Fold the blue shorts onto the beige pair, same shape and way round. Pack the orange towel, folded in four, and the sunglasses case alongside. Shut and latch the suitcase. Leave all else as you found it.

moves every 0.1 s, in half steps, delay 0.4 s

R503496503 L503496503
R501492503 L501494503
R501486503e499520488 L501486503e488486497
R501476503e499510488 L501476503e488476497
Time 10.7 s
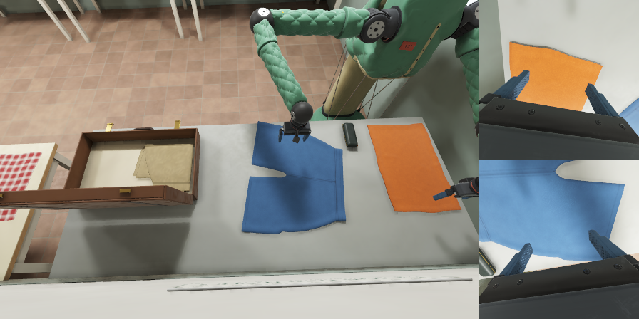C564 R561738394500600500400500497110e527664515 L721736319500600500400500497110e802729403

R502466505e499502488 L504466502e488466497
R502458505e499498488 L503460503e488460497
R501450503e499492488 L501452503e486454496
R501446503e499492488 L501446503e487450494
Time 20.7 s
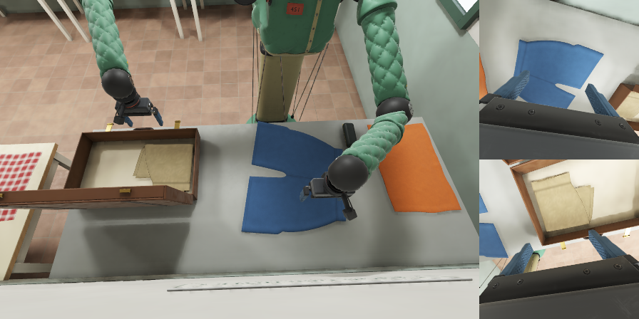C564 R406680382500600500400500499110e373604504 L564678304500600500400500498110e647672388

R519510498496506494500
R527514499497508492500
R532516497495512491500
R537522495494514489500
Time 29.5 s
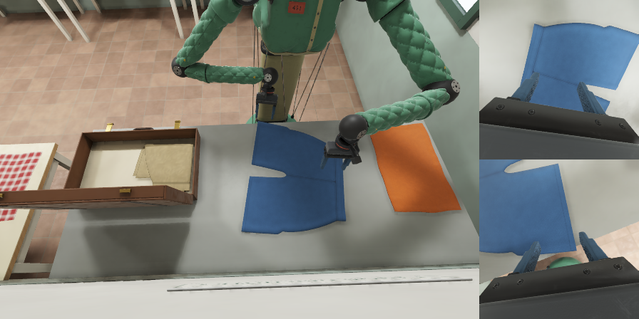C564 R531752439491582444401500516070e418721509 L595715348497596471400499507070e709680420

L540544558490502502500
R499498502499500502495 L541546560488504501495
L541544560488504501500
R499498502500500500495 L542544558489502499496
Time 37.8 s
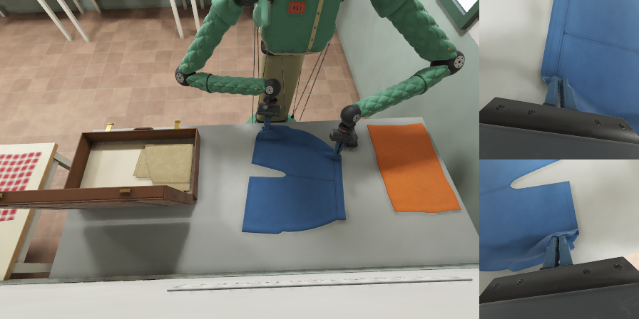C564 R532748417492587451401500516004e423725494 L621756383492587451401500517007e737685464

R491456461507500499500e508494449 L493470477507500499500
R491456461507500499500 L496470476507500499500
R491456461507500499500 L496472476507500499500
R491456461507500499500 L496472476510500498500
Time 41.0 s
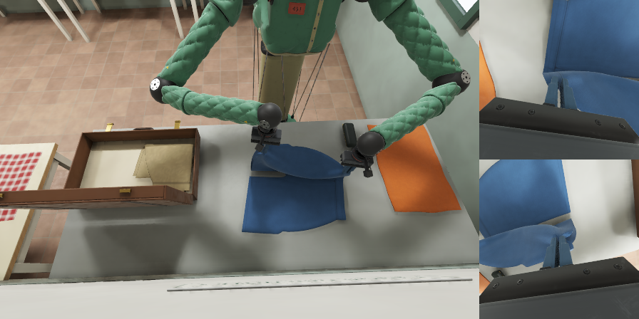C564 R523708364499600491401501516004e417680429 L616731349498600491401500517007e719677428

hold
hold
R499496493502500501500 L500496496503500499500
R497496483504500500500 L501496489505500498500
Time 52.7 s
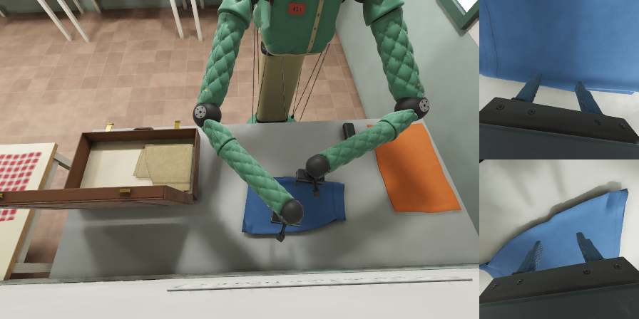C564 R545752297500600500401500516066e468684397 L568752342500600500401500516067e676691407

R502536501 L498536505e484516506
R501526503 L501528503
R501512503 L502514501
L501502503
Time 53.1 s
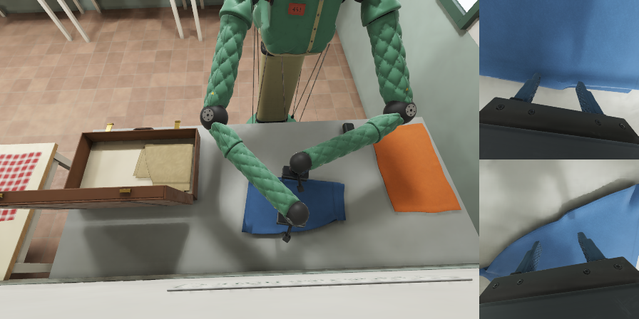C564 R550761297500600500401500516070e473687398 L558761348500600500401500516070e669696407

hold
hold
hold
hold
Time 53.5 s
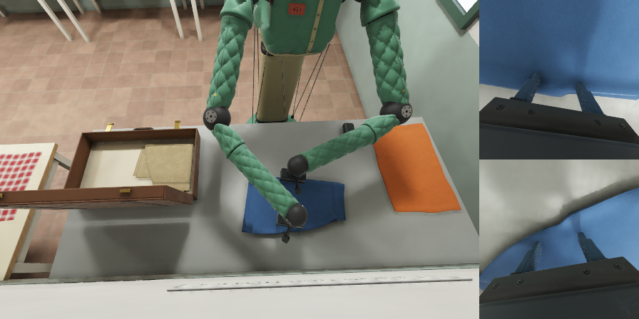C564 R550767297500600500401500516070e474689398 L558766348500600500401500516070e669698408

R500498500 L500498500
R501498498 L501498498
L500498500
hold
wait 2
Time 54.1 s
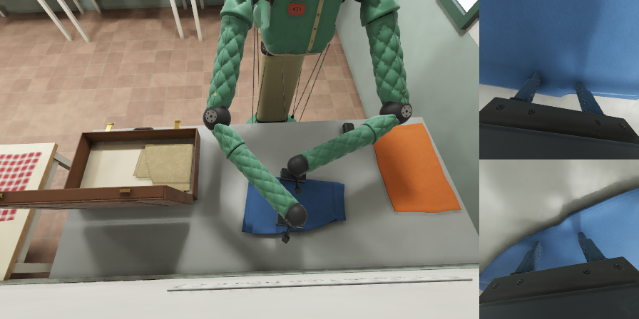C564 R550767297500600500401500516070e475689398 L558766348500600500401500516070e668698408

R501500503 L501498503
R501502503 L502502501
R501504503 L502506501
R501506503 L499506502
R501506503 L499506502
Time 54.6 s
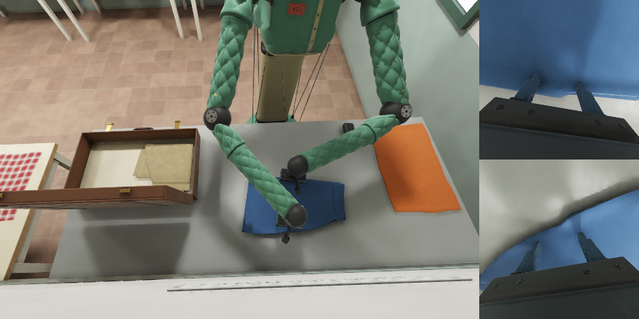C564 R550767296500600500401500516070e475689398 L558766348500600500401500516070e668698408

R501506503 L499504502
R501506503 L501504503
R501506503 L501506503
R501506503500500500492 L501506503500500500493
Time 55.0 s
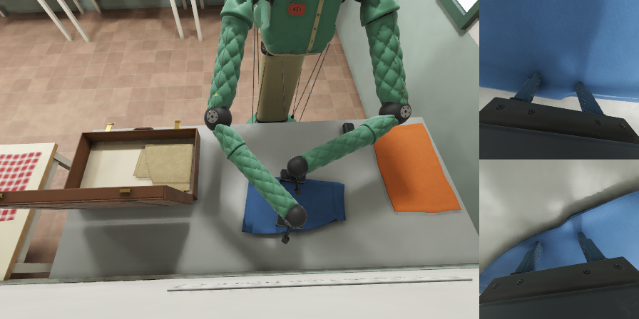C564 R550769296500600500401500516070e475690398 L558768347500600500401500516070e668698409

R501506503 L499506502
L499506502
L501506503
R499506502
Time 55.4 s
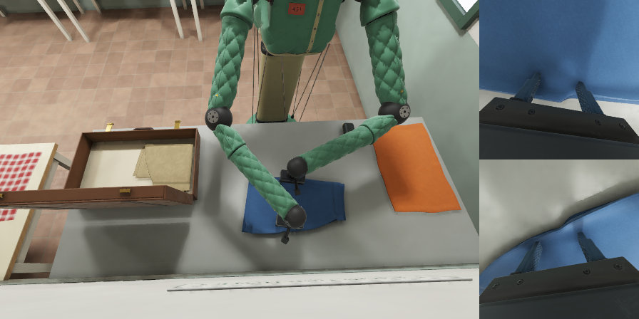C564 R550770296500600500401500516069e476690398 L558770347500600500401500516070e668699409

hold
R499506502500500500496 L501506503500500500495
hold
hold
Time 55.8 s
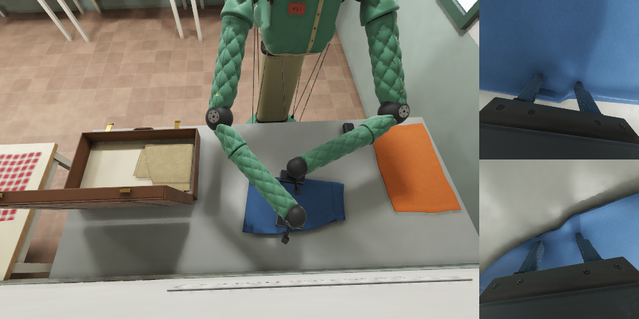C564 R550770296500600500401500516063e477690398 L558770347500600500401500516063e667699409

hold
R498506504500500500493 L501506503500500500494
hold
hold
hold
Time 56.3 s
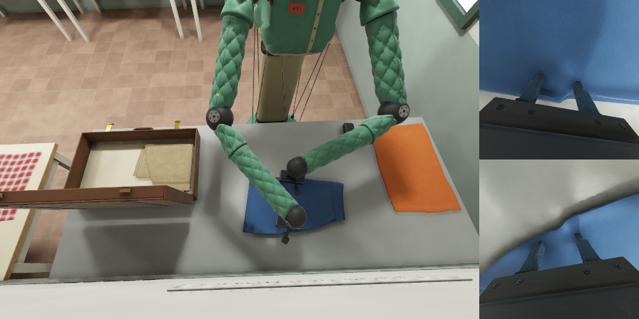C564 R550770296500600500401500516060e477690398 L558770347500600500401500516059e667699409

R498504504500500500494 L501504503500500500494
hold
R498506504 L503506503
hold
R498506504500500500494 L501504503500500500494
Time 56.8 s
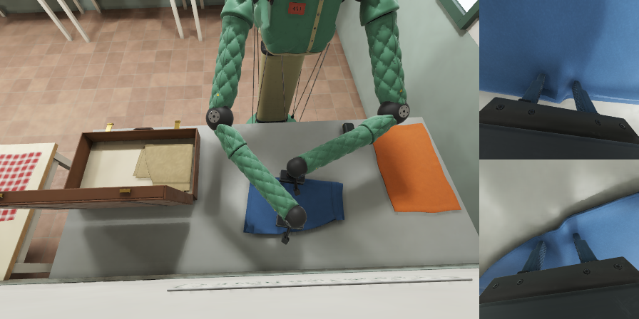C564 R550770296500600500401500516049e477690398 L558770347500600500401500516049e667699409

hold
L501506503
hold
R501506503500500500495 L501506503500500500494
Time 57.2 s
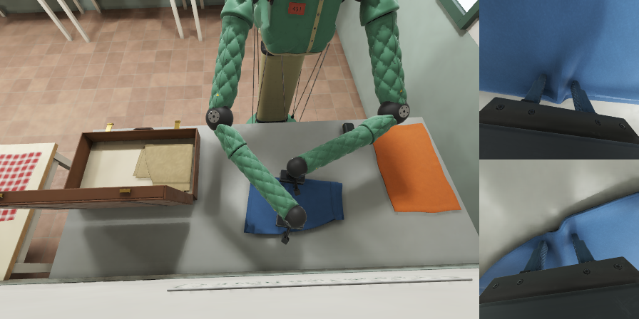C564 R550770296500600500401500516044e477690398 L558770347500600500401500516044e667699409

hold
hold
R498506504
R498506504500500500493 L503506503500500500494
hold
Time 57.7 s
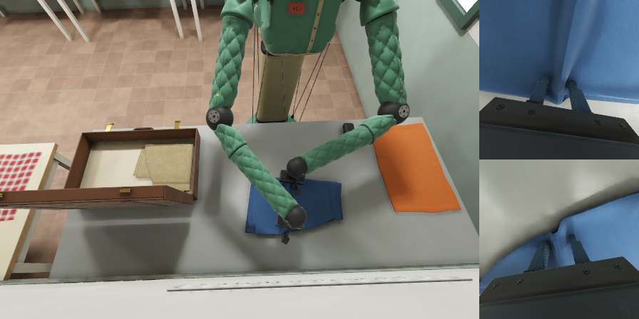C564 R550770296500600500401500516039e477690398 L558770347500600500401500516039e667699409

hold
hold
R498504504500500500495 L501506503502500501493
R498506504
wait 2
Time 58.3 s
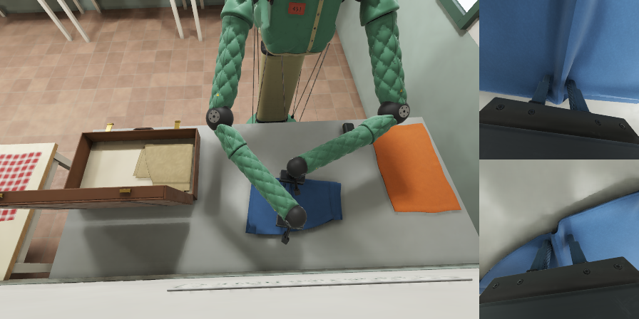C564 R550770296500600500401500516033e477690398 L558770347500600499401500516035e667699409

R499506502500500500493 L501504503500498500494
hold
L501506503500500500500
R498506504
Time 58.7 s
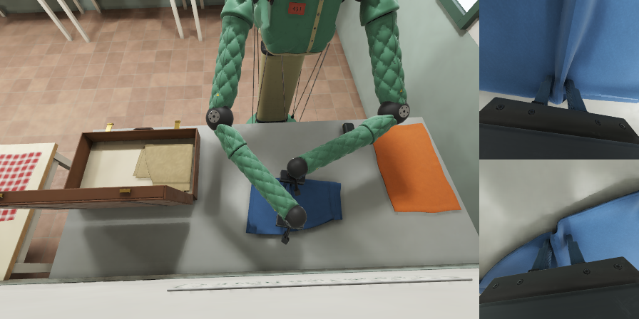C564 R550770296500600500401500516029e477690398 L558770347499600500401499516029e667699409

R498506504500500500495 L501506503500500500494
hold
hold
hold
R498506504500500500492 L501506503500500500493
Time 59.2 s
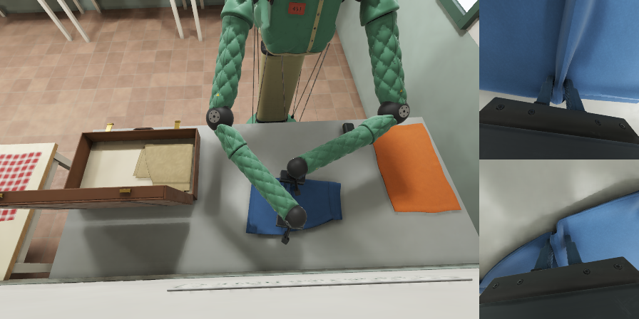C564 R550770296500600500401500516020e477690398 L558770347499600500401499516020e667699409

hold
L500506504500500500492
L500506504500500500492
R498506504500500500492 L500506504500500500497
R498506504500500500492
